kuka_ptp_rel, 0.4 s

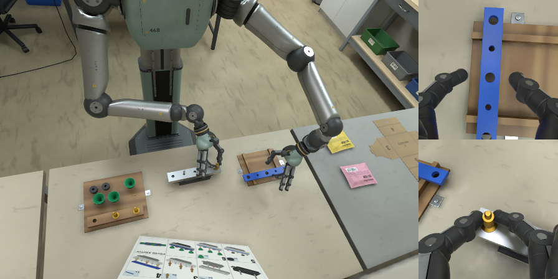R joints 37 14 -85 99 20 -65 137, 535 128 87, 71 30 -63, 41 -91 3, 8, tips 0 -13 144, 23 87 141, 0 12 146, -23 87 141. L joints 70 46 -83 47 -72 27 88, 603 369 80, 4 -53 -85, -100 0 -5, 47, tips 0 33 145, 23 -102 130, 0 -32 147, -23 -102 129. Torso joints 858. Base. Camera 910 -149 972, -47 27 -84, 27 95 15

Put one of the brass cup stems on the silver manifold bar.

R: PTP_REL {A1 -0.01, A2 -0.02, A3 0.04, A4 -0.04, A5 -0.05, A6 0.02, A7 0.01}
R: GRIP(9.7)
R: SET_thumb({thumb_x 0.0, thumb_y -15.1, thumb_z 6.2})
R: SET_middle({middle_x 0.0, middle_y 23.8, middle_z 11.4})
R: SET_ring({ring_x 0.0, ring_y -1.2, ring_z 2.3})
L: PTP_REL {A1 0.02, A2 -0.07, A3 -0.05, A4 -0.13, A5 -0.01, A6 0.05, A7 -0.06}
L: GRIP(47.0)
